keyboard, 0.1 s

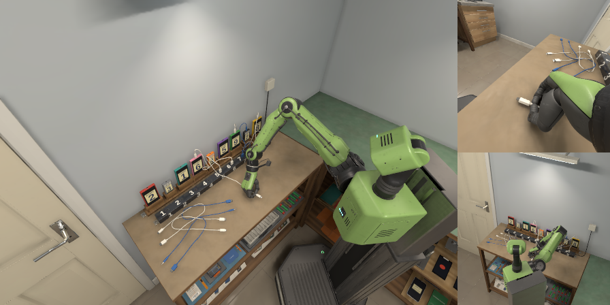R 110 1044 705, 32 93 -16, -65 9 -75, 0, tips 18 38 106, 20 51 108, 6 43 70, -10 40 62. Base. Camera 1041, -2 72 70, 100 3 0

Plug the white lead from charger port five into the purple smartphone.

> r3 l1 middle 0 0 -2 ring 0 0 -1
